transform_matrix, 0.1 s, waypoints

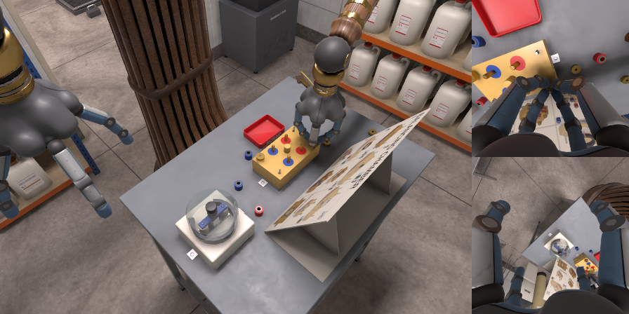R 412 -628 373, 0 0 -100, 10 99 0, 195, tips 0 -110 179, 109 0 179, 0 109 179, -109 0 179. L 598 -55 91, 0 0 -100, -36 93 0, 14, tips 0 16 179, 18 1 179, 0 -18 180, -16 0 179. Base. Camera 868 -687 816, -43 46 -78, 76 65 -5
right matrix: -0.995 0.102 -0.001 0.412 0.102 0.995 0.000 -0.628 0.001 0.000 -1.000 0.373; gripper: 0.195; thumb: 0.000 -0.110 0.179; index: 0.109 0.000 0.179; middle: 0.000 0.109 0.179; ring: -0.109 0.000 0.179
left matrix: -0.933 -0.360 0.000 0.598 -0.360 0.933 -0.002 -0.055 0.001 -0.001 -1.000 0.091; gripper: 0.014; thumb: 0.000 0.016 0.179; index: 0.018 0.001 0.179; middle: 0.000 -0.018 0.180; ring: -0.016 0.000 0.179
base: 0.000 0.000 0.000

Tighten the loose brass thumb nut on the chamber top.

right matrix: -0.995 0.102 -0.001 0.412 0.102 0.995 0.000 -0.627 0.001 0.000 -1.000 0.373
left matrix: -0.934 -0.358 -0.001 0.598 -0.358 0.934 -0.001 -0.055 0.002 -0.001 -1.000 0.088; gripper: 0.013; index: 0.018 0.003 0.181; middle: 0.000 -0.016 0.179; ring: -0.017 0.000 0.179
